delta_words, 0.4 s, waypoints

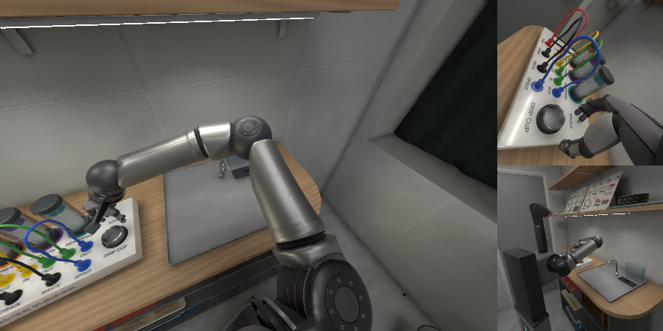R -377 428 224, 0 100 0, -99 0 16, 44, tips 13 11 105, 20 68 106, 5 66 105, -8 34 55. Base. Head -43 45. Camera 1411, 0 70 71, 100 0 0

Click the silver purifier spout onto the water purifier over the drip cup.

R right 94 up 72 away 70 ccw 5 close 15t501513498i500492499m500492498r500500499 B500500500
